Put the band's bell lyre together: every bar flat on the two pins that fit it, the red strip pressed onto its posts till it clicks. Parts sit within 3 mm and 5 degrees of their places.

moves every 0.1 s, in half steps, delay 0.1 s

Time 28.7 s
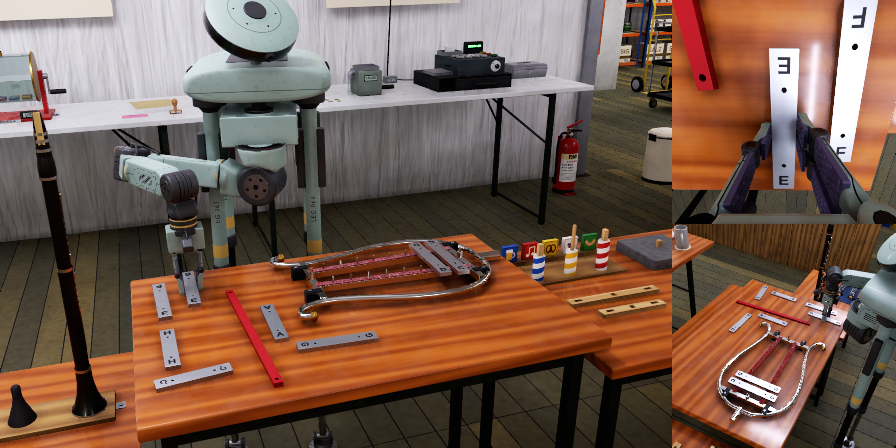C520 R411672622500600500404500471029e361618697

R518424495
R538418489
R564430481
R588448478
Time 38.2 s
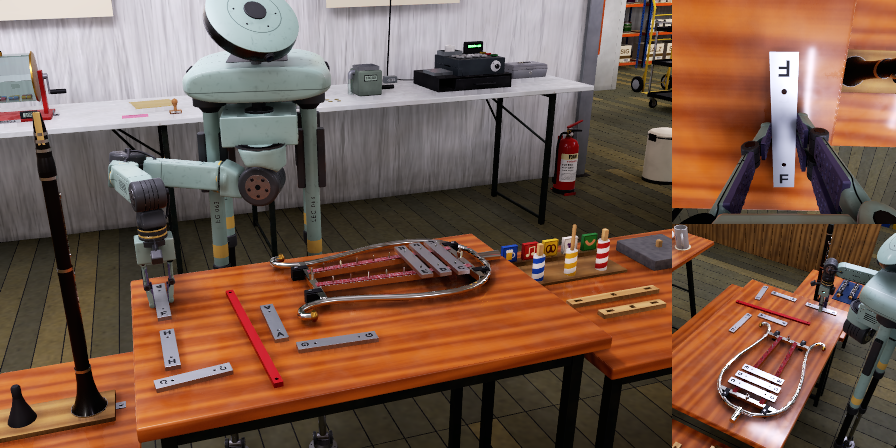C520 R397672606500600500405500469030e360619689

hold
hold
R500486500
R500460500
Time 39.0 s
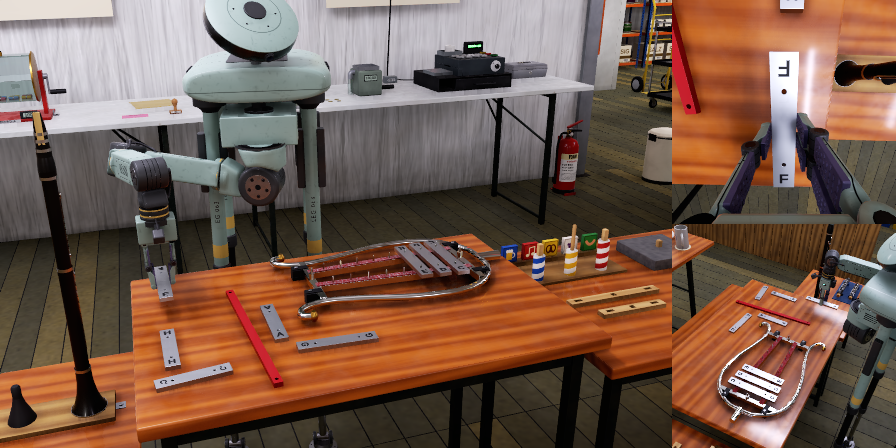C520 R400658607500600499405500469029e361613688

R600460511
R611476511
R613488513501502498500
R612496514
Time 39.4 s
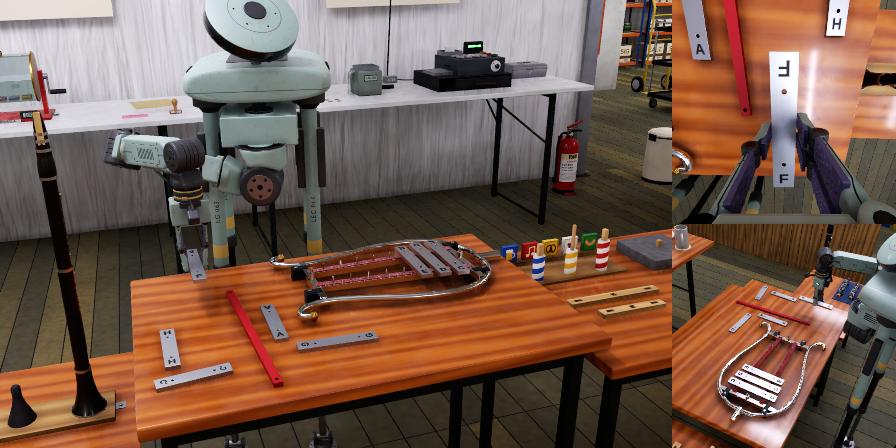C520 R421650609499600500405499469029e364603679

R611500516
R610500518
R609500519e531486413
R610500520e537498400
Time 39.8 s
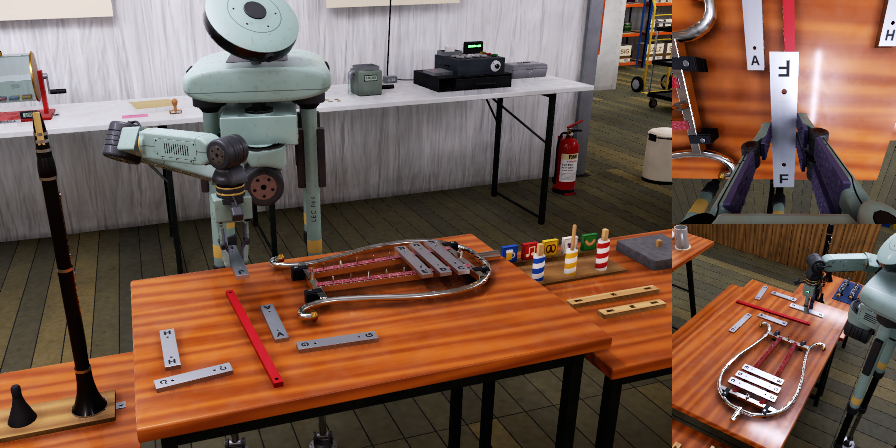C520 R441650612499600500405499469029e369595666

R610502520500502500500e546504390
R612500521e556500389
R613500524e567506386
R610500525e576502395
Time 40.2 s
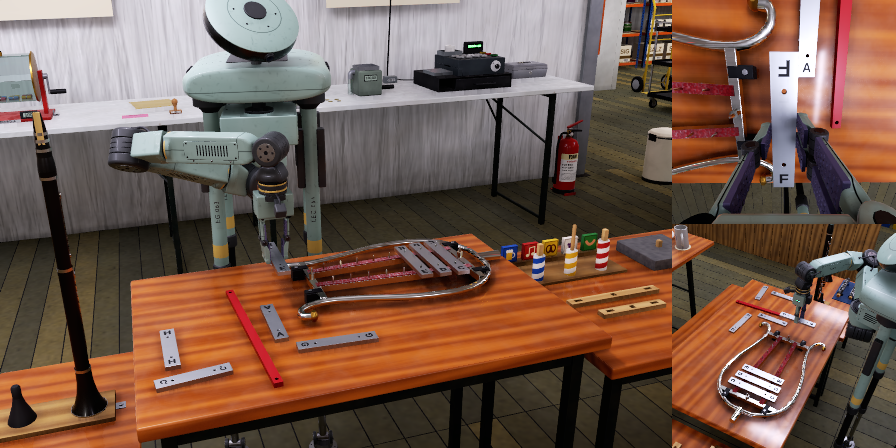C520 R467650617499600500405499470029e379594644

R607500525e585506400
R609500526e598504406
R608500528501502498500e605510413
R609500529e611508422
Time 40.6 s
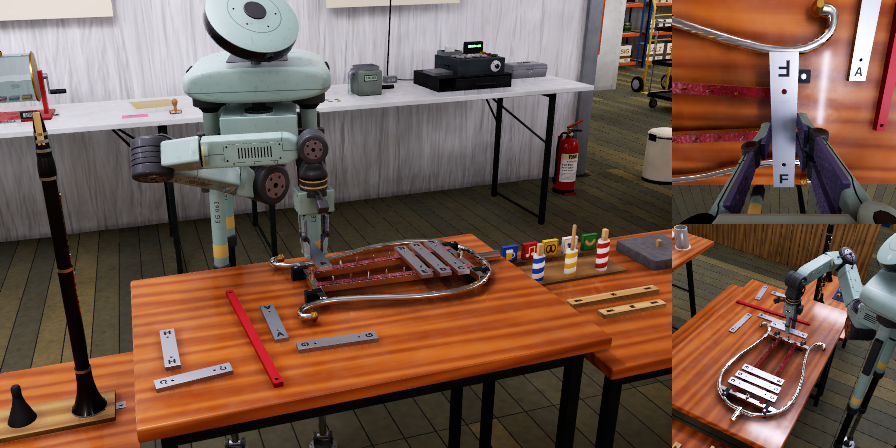C520 R490650622499600500404499470029e397595622

R607500530e613500437
R607500533e619510443
R606502534e621508456
R606504534e620496472
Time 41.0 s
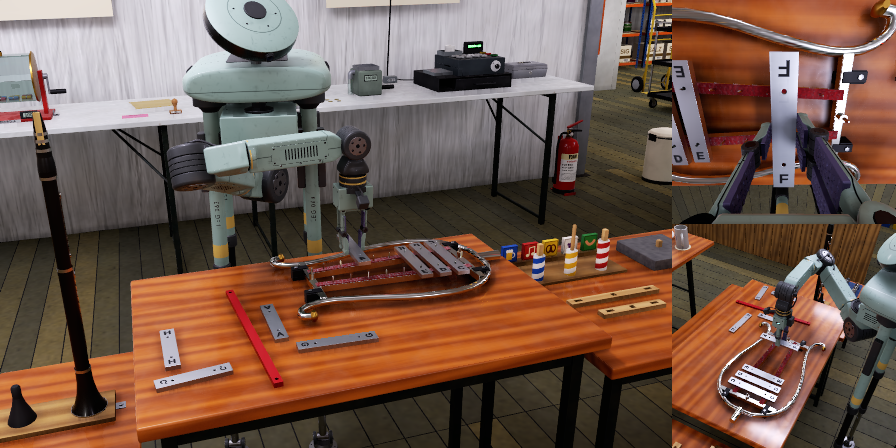C520 R512650629499600500404499471029e422596608

R602508534e611486485
R592514530499502497500e604512486
R572524525e585536483
R542534515e551534487
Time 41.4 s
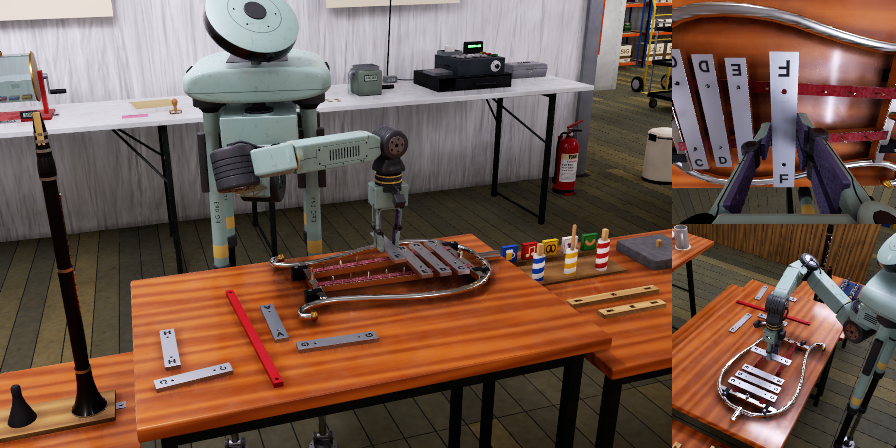C520 R532653636499600500404499472029e446596603

R516530505e519520493
R504516500
hold
hold
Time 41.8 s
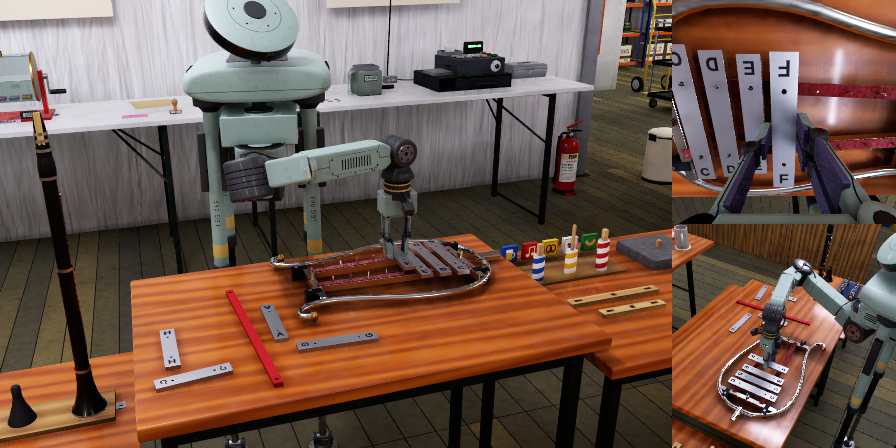C520 R536658637500600500404500472029e453601601

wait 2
R500508500500498500500
R500518500
R500526500
R500526500
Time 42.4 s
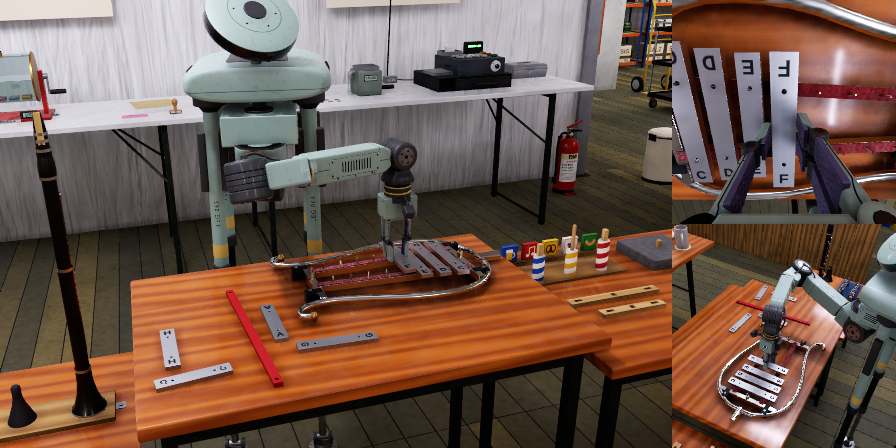C520 R536660637500600500404500471029e453602601

R500522500
R500516500
hold
hold
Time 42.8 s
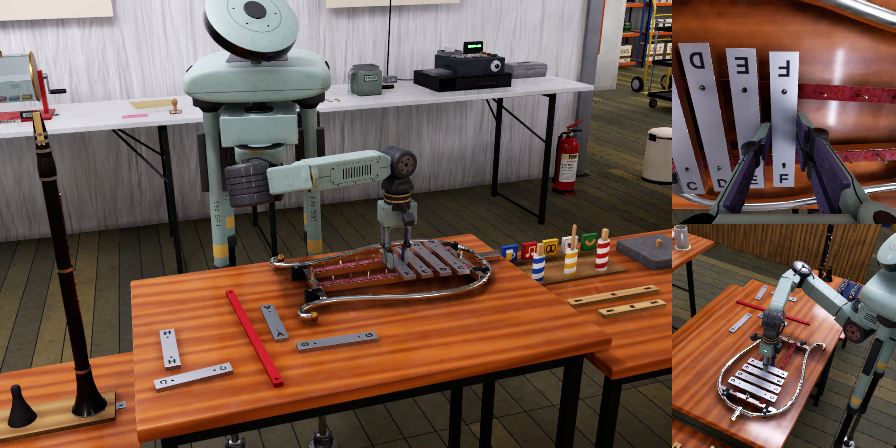C520 R536664637500600500404500471029e454604600

R500504500500500500510
R500504500500500500503
R500498500
R500472500
R497448493500498500500
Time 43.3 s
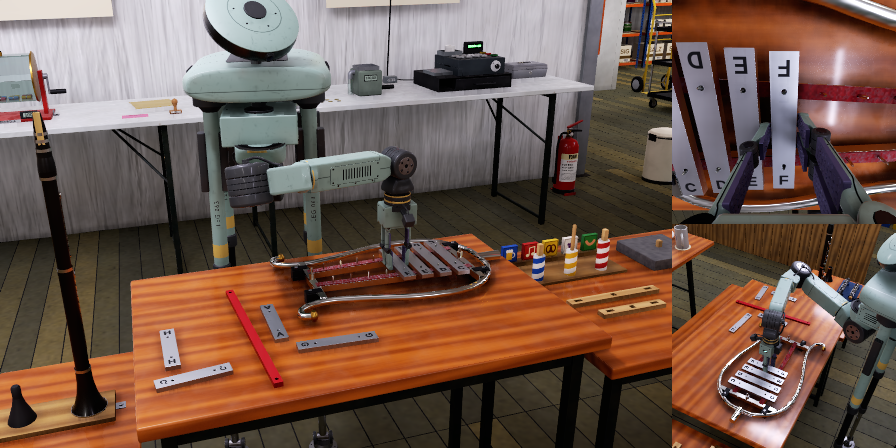C520 R536665637500600500404500471033e454604600

R486438470500486500500
R473446442500474500500
R462460419500462500500e443518497
R457476407500454500500e444532495
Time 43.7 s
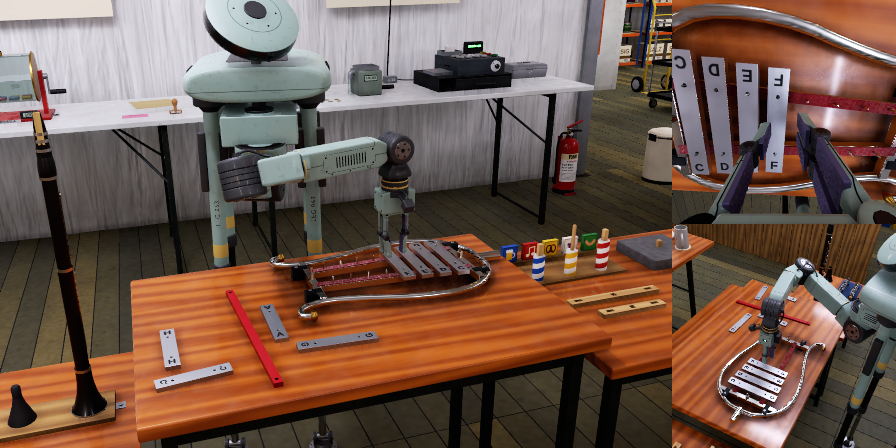C520 R534655633500600500406500465033e448601601

R455490400499448502500e440530497
R453496399499448502500e441502507
R453498399499448502500e444498510
R454500397500448500500e452506508
